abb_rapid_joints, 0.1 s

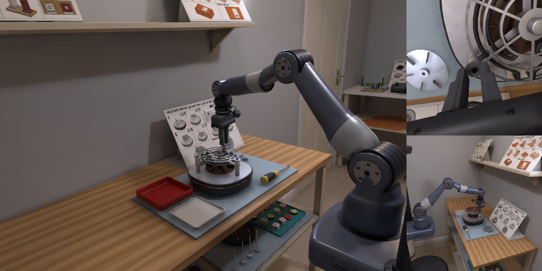R joints 7 52 49 0 78 167, 650 -74 158, 0 0 -100, -10 99 0, 18. Torso joints 539. Base. Camera -108 803 571, 67 -67 -31, -72 -69 -5
MoveAbsJ [7.2,52.3,49.5,0.0,77.9,166.9], vmax, fine, tool0;
g_MoveTo 17.5;
Set_torso [539.0];
Set_base [0.0,0.0,0.0];

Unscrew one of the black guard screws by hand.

MoveAbsJ [7.2,52.5,50.1,0.0,76.9,166.9], vmax, fine, tool0;
Set_base [0.0,0.1,0.0];
